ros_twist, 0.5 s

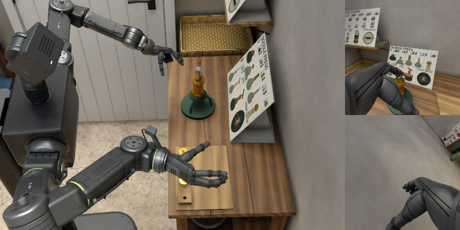R 525 -302 626, 96 27 -4, 27 -96 2, 81, tips 13 -10 103, 18 89 104, 3 90 105, -11 90 102, -24 88 86. L 464 377 303, 35 -54 -76, -86 -52 -2, 81, tips 13 10 103, 19 -85 106, 6 -89 105, -8 -34 56, -18 -33 50. Base. Camera 410 -873 1473, 2 65 -76, 100 -8 -4

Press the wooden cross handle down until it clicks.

right_twist: {linear: {x: 0.000, y: 0.000, z: 0.000}, angular: {x: 0.00, y: 0.00, z: 0.00}}
right_gripper: {position: 0.081}
right_thumb: {thumb_x: 0.000, thumb_y: 0.000, thumb_z: 0.000}
right_index: {index_x: 0.000, index_y: 0.000, index_z: 0.000}
right_middle: {middle_x: 0.000, middle_y: 0.000, middle_z: 0.000}
right_ring: {ring_x: 0.000, ring_y: 0.000, ring_z: 0.000}
right_little: {little_x: 0.000, little_y: 0.000, little_z: 0.000}
left_twist: {linear: {x: -0.005, y: -0.001, z: -0.001}, angular: {x: -0.03, y: 0.00, z: 0.04}}
left_gripper: {position: 0.081}
left_thumb: {thumb_x: 0.000, thumb_y: 0.000, thumb_z: 0.000}
left_index: {index_x: 0.000, index_y: 0.000, index_z: 0.000}
left_middle: {middle_x: 0.000, middle_y: 0.000, middle_z: 0.000}
left_ring: {ring_x: 0.000, ring_y: 0.000, ring_z: 0.000}
left_little: {little_x: 0.000, little_y: 0.000, little_z: 0.000}
cmd_vel: {linear: {x: 0.000, y: 0.000}, angular: {z: 0.000}}
